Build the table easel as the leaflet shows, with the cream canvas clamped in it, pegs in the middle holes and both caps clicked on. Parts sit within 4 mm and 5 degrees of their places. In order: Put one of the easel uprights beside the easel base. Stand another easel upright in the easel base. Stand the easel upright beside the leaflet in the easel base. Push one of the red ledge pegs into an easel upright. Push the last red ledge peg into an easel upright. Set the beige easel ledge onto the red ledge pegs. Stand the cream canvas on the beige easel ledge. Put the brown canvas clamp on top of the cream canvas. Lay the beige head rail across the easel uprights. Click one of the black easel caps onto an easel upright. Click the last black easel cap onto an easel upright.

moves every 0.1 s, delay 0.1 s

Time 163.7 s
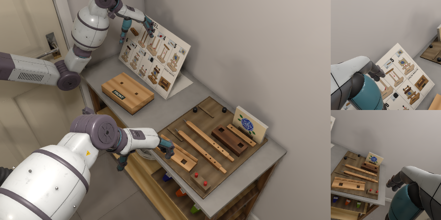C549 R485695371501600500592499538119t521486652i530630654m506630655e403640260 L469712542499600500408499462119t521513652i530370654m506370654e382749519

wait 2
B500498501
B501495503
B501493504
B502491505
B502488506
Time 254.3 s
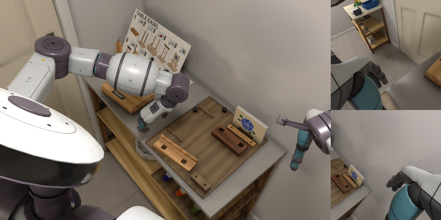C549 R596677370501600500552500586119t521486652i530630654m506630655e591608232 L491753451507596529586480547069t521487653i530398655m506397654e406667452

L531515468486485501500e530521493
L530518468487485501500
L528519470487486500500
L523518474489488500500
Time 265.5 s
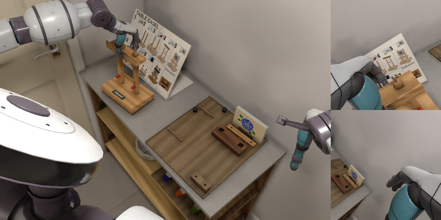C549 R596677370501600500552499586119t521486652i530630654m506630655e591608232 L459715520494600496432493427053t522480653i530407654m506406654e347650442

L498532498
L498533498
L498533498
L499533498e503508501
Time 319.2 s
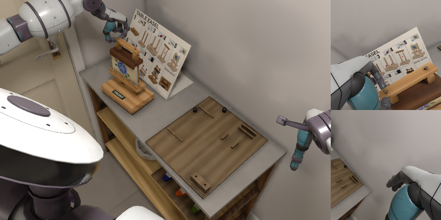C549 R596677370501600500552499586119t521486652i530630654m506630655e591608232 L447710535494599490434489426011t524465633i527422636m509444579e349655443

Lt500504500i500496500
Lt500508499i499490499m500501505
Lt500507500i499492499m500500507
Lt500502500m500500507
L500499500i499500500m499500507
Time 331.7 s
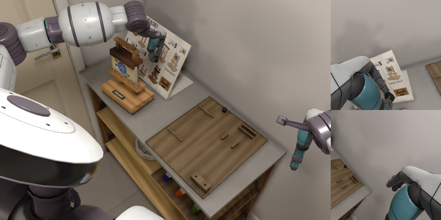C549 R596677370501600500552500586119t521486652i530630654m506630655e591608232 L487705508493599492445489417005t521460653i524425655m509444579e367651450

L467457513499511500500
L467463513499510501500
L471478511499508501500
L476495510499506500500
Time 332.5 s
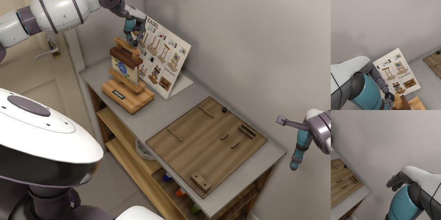C549 R596677370501600500552499586119t521486652i530630654m506630655e591608232 L469695515491599491432488428005t522460653i524425655m509444579e356648446

L500503499
hold
hold
hold
hold
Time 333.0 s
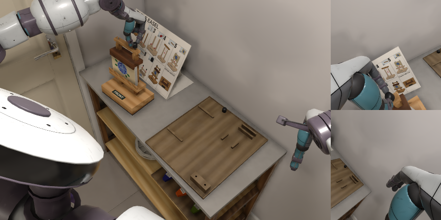C549 R596677370501600500552499586119t521486652i530630654m506630655e591608232 L468696515491599492432488428006t522461653i524425655m509444579e355649445

L501501501499500501500
L501501501498500502500
L501502502498500502500e506495502
L501503501498500502500
L501503501
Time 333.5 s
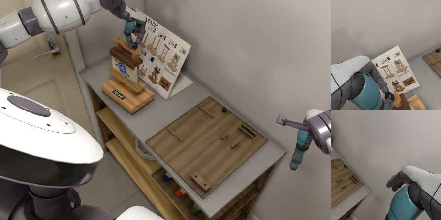C549 R596677370501600500552499586119t521486652i530630654m506630655e591608232 L469697515489599489432485428006t522461653i524425655m509444579e357649446

L500505500
L499505500
L499505500
L500505500
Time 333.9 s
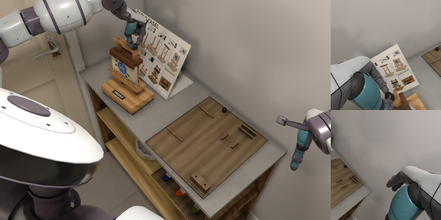C549 R596677370501600500552499586119t521486652i530630654m506630655e591608232 L469699515488599488432484428006t522461653i524425655m509444579e357649446

L500505500
L500504500
L500504500i501508498
L500500500t501488497i501511497
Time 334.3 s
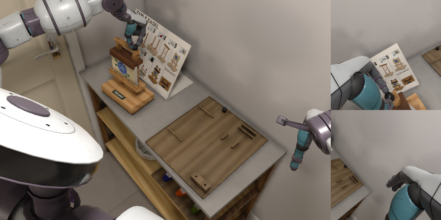C549 R596677370501600500552499586119t521486652i530630654m506630655e591608232 L469700515488599489432484428006t522461653i524425655m509444579e357649446

Lt502487496i502512496
Li502513496
Lt502487496
hold
hold
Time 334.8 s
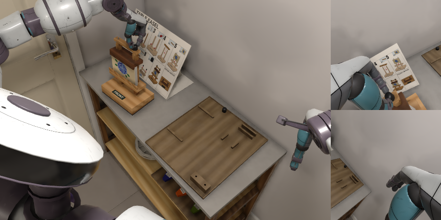C549 R596677370501600500552500586119t521486652i530630654m506630655e591608232 L469700515488599488432484428005t522461653i524425655m509444579e357649446

Lt501489498i501509498m500500499
L500501500t501491498i501507498
L500502500
L500503500t502490497i502510497
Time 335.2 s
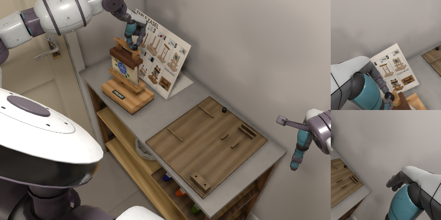C549 R596677370501600500552499586119t521486652i530630654m506630655e591608232 L469700515488599489432484428006t521460653i524425655m509444578e357649446

L500504500t502488497i502512497m500500501
L500506500t502486496i502514496
L500507500t502484495i502515495
L499508500t503482494i503517494
L499509500t503481494
L499509500
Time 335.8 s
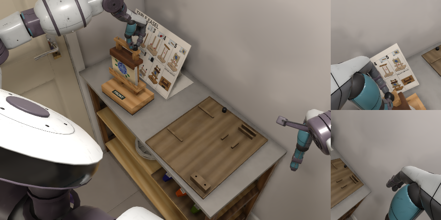C549 R596677369501600500552499586119t521486652i530630654m506630655e591608232 L469700515489599489432484428005t521460653i524425655m509444579e357650446

L500509500
hold
hold
hold
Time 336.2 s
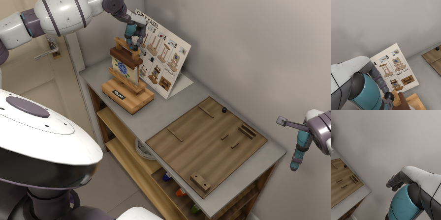C549 R596677369501600500552499586119t521486652i530630654m506630655e591608232 L469700515489599489432484428005t521460653i524425655m509444579e357650446

L499507501
L499505501t502486496i501513496
Lt501495499i501504499
Lt500501500i500499500
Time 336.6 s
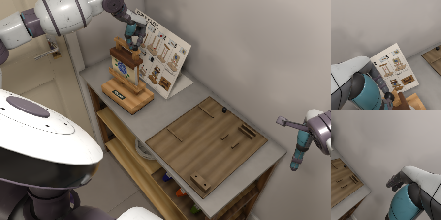C549 R596677370501600500552499586119t521486652i530630654m506630655e591608232 L469700515488599489432484428005t521461653i524425655m509444579e357650446

hold
Lt500501500i500499500
L500502500
Lt501502500i500498500
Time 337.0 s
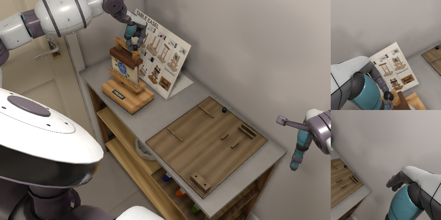C549 R596677370501600500552499586119t521486652i530630654m506630655e591608232 L468702515488599488432483428009t521463653i524423655m509444579e357650446

Lt501506500i499493500m500501504
Lt500507500i498492500m500502508
Lt500504500i499495500m500502509
Lt500501500m500501509
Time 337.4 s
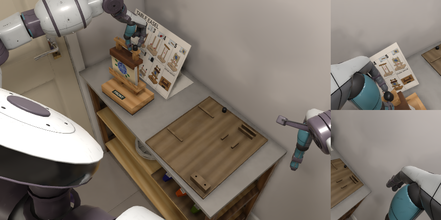C549 R596677370501600500552499586119t521486652i530630654m506630655e591608232 L468701515488599489432484428017t521469653i523416655m509446584e357650446

Lt500499500m500500503
Lm500500503
Lm500499503
hold
hold
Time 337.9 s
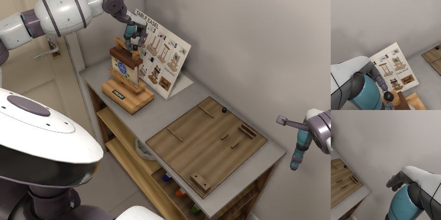C549 R596677370501600500552499586119t521486652i530630654m506630655e591608232 L468702515488599489432484428017t521468653i523415655m509446591e357650446

L500496500
L501489501
L501480501
L502475500
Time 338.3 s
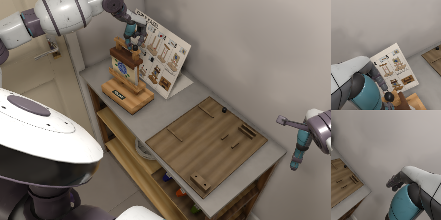C549 R596677370501600500552499586119t521486652i530630654m506630655e591608232 L469700515488599489432484428017t521468653i523415655m509445593e357649446

L507478499500499500500
L514485498501497500500i500501500
L525502495501495500500e516496505
L534515493501493500500e522500507
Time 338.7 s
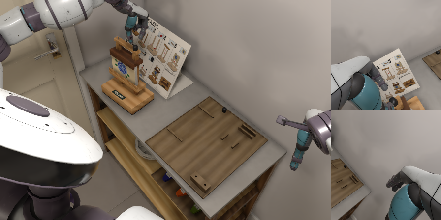C549 R596677370501600500552499586119t521486652i530630654m506630655e591608232 L471691515489599489433484427017t521468653i523416655m509445593e360647447

L541526491501492499500e526505508
L543531490502490499500
L544532489502490499500
L545532489502490499500
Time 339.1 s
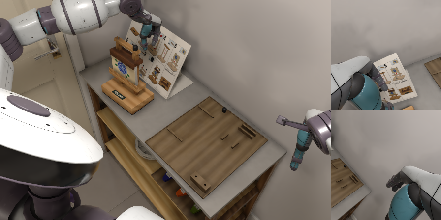C549 R596677370501600500552500586119t521486652i530630654m506630655e591608232 L487700512491599489442486420017t521468653i523416655m509445593e370648450

L544533489502490499500e538511507
L545534489502490499500e539511505
L545533489502491500500e541512504
L544534488502491500500e543515503
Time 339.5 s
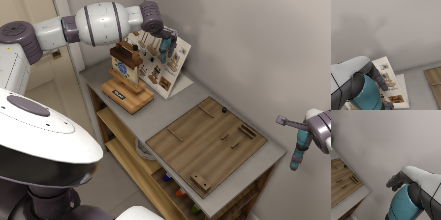C549 R596677370501600500552500586119t521486652i530630654m506630655e591608232 L505713507494599490454488412017t521468653i523416655m509445593e386653453

L544534488502490500500e544516501
L544532489502489499500e546515498
L544533489502490499500e548516496
L544534489502490499500e549518494
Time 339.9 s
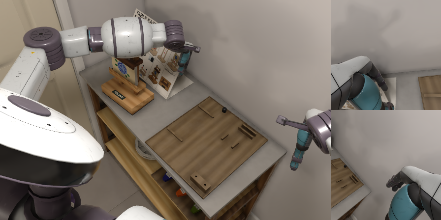C549 R596677370501600500552500586119t521486652i530630654m506630655e591608232 L523726502495599491466490406017t521468653i523416655m509445593e404659453

L544535488502490500500e550519492
L544534489502490500500e552518489
L544534489502490500500e553518485
L544534489502490500500e554520481
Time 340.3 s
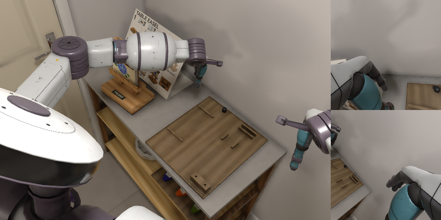C549 R596677370501600500552500586119t521486652i530630654m506630655e591608232 L541740498497600492480492402017t521468653i523416655m509445593e424666450

L544533488502490499500e555520478
L544534488502490499500e556520474
L542533489503491499500e556519470
L538533490502492500500e553519467
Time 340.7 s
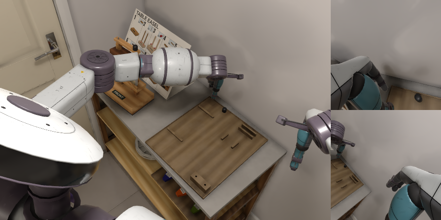C549 R596677370501600500552500586119t521486652i530630654m506630655e591607232 L559753493499600493494493400017t521468653i523416655m509445593e447674441

L528530493502494500500e543517470
L518528495502495500500e531515476
L508520499
L503514500
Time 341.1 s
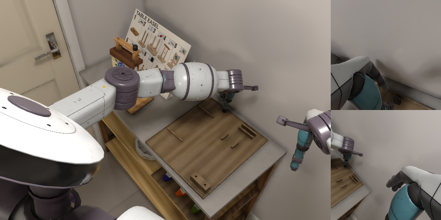C549 R596677370501600500552500586119t521486652i530630654m506630655e591607232 L571765490499600495503495400017t521468653i523416655m509445593e465681428

L500507501
hold
hold
hold
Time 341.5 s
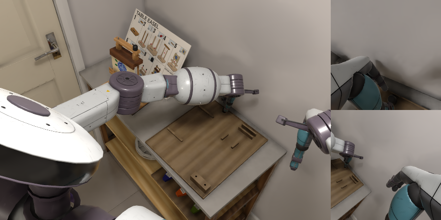C549 R596677370501600500552499586119t521486652i530630654m506630655e591608232 L572769490499600496504496400017t521468653i523416655m509445593e467683426

hold
L500501500
L500502500
L500504500
L500505500
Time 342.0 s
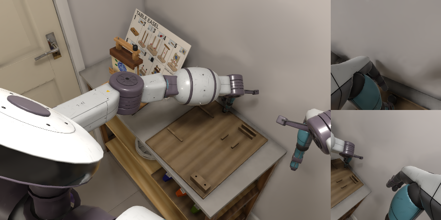C549 R596677370501600500552499586119t521486652i530630654m506630655e591608232 L572769490499600496504496400017t521468653i523416655m509445593e467683426

L500506500
L500506499
L500506499
L500506500
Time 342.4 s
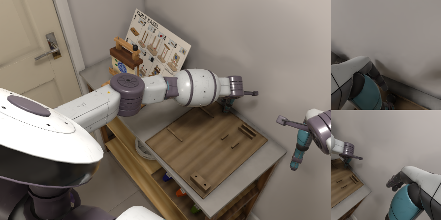C549 R596677370501600500552499586119t521486652i530630654m506630655e591608232 L572772489499600496504496400017t521468653i523416655m509445593e468685425

L500506500
L500506500
L500506500
L500505500
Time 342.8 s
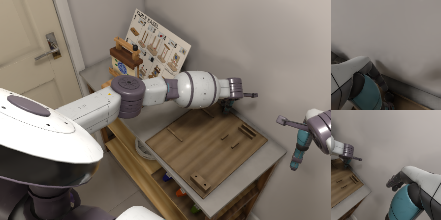C549 R596677370501600500552499586119t521486652i530630654m506630655e591608232 L572774490499600496504496400017t521468653i523416655m509445593e469686424

L500505500
L500500500
hold
hold
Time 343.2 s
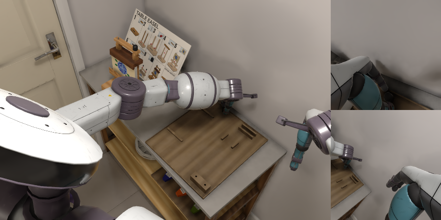C549 R596677370501600500552499586119t521486652i530630654m506630655e591608232 L572775490500600496504496400017t521468653i523416655m509445593e469686424

Li499499500
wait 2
Lt500497500i500504500
Lt500495500i501505500
Li501506500
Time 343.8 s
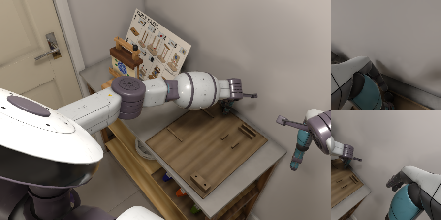C549 R596677370501600500552499586119t521486652i530630654m506630655e591608232 L572775490499600496504496400016t521468653i523416655m509445593e469686424

Lt500496500i501506500
Lt500496500i501505500
Lt500496500i501505500
Lt500498499i500504499
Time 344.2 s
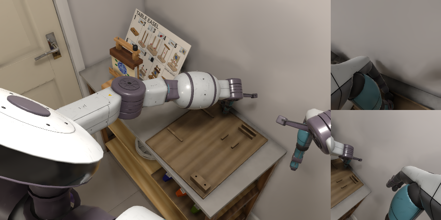C549 R596677370501600500552499586119t521486652i530630654m506630655e591608232 L572775490499600496504496400008t522463653i524423655m509445593e469686424

Lt501491497i501510496m500500497
Lt501484495i502516494m500501496
Lt502482494i503517494
Lt502482495m500500496
